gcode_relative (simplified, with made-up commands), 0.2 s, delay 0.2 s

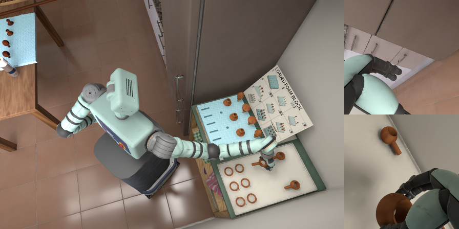R 395 -667 950, 2 19 -98, -28 -94 -19, 44, tips 13 11 104, 20 67 105, 5 68 105. L 82 385 692, 17 29 -94, -98 8 -16, 81, tips 13 10 103, 18 -89 104, 3 -90 105. Base. Camera -132 -491 2216, 29 30 -91, 66 -75 -3

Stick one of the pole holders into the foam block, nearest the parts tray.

T1 G91 G1 X-0.3 Y0.6 Z0.7 A-0.1 B0.0 C0.0 S29.2
T2 G91 G1 X-0.2 Y0.4 Z-0.1
M100 (base) -0.1 25.6 -1.0
